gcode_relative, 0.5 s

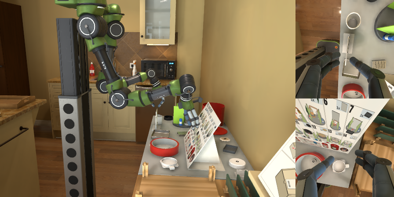R 588 -216 232, 27 0 -96, 35 -93 10, 51, tips 0 -35 145, 12 33 146, -12 34 147. L 362 330 187, -9 1 -100, 100 -1 -9, 23, tips 0 21 146, 12 -19 146, -12 -19 147. Base. Camera 489 -1453 656, -10 97 -23, 99 11 1

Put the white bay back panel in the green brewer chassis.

T1 G91 G1 X0.4 Y2.5 Z0.3 A0.0 B0.0 C0.0 S50.9
T2 G91 G1 X0.4 Y2.4 Z-0.9 A0.0 B0.0 C0.0 S22.5
M100 (base) 0.2 -0.1 -0.1
